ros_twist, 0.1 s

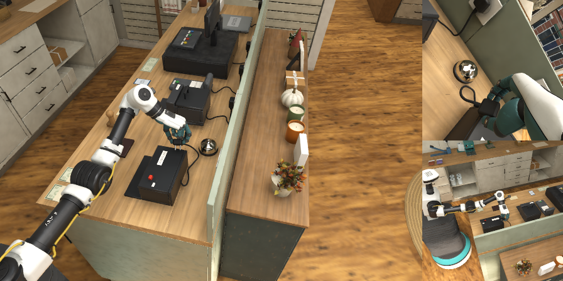R 663 -402 124, -20 -11 -97, 26 -96 6, 29, tips 15 24 124, 23 69 125, 6 67 125, -10 41 58, -21 40 53. Camera -34 -686 902, 67 15 -72, 23 -97 1

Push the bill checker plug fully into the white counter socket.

twist: {linear: {x: -0.047, y: -0.099, z: 0.025}, angular: {x: 0.15, y: 0.07, z: 0.60}}
gripper: {position: 0.015}
thumb: {thumb_x: 0.000, thumb_y: 0.000, thumb_z: 0.000}
index: {index_x: 0.000, index_y: 0.000, index_z: 0.000}
middle: {middle_x: 0.000, middle_y: 0.000, middle_z: 0.000}
ring: {ring_x: 0.001, ring_y: 0.006, ring_z: -0.014}
little: {little_x: -0.005, little_y: 0.010, little_z: -0.007}
